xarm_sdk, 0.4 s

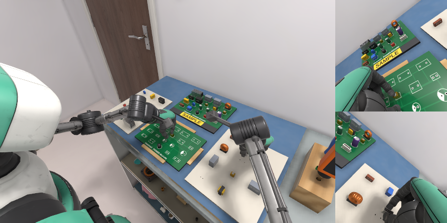R 602 -269 74, -1 0 -100, 100 1 -1, 0, tips 15 37 124, 16 56 125, 7 45 63, -11 43 56, -22 42 51. L 517 -5 55, 0 -1 -100, -100 -10 1, 9, tips 15 -30 124, 15 -64 126, 7 -43 74, -10 -40 66, -21 -39 60. Base. Camera 219 -349 551, 51 57 -64, 69 -72 -10
right.set_servo_cartesian([602.1, -269.1, 74.2, -179.2, 0.1, 90.3])
right.set_gripper_position(0)
right.move_thumb(15.1, 37.4, 124.4)
right.move_index(16.2, 56.2, 125.3)
right.move_middle(6.6, 45.2, 62.5)
right.move_ring(-10.5, 42.6, 56.1)
right.move_little(-22.0, 42.0, 51.3)
left.set_servo_cartesian([516.6, -5.0, 54.7, 179.7, -0.8, -84.4])
left.set_gripper_position(77)
left.move_thumb(14.8, -30.2, 124.2)
left.move_index(14.9, -64.2, 126.5)
left.move_middle(6.6, -43.5, 74.3)
left.move_ring(-9.8, -40.2, 66.1)
left.move_little(-21.1, -38.9, 59.5)
base.move(0.0, 0.0, 0.0)

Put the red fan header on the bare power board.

right.set_servo_cartesian([600.0, -267.0, 76.2, -179.3, 0.1, 90.3])
right.move_thumb(16.1, 50.3, 119.7)
right.move_index(18.2, 44.1, 120.6)
right.move_middle(6.6, 44.6, 63.1)
right.move_ring(-10.7, 42.9, 55.8)
right.move_little(-21.7, 42.0, 51.2)
left.set_servo_cartesian([516.7, -3.0, 59.6, 179.5, -0.8, -84.9])
left.set_gripper_position(72)
left.move_thumb(15.0, -30.0, 124.2)
left.move_index(15.0, -63.9, 125.5)
left.move_middle(6.6, -43.4, 74.3)
left.move_ring(-9.9, -40.3, 66.1)
left.move_little(-20.8, -38.8, 59.5)
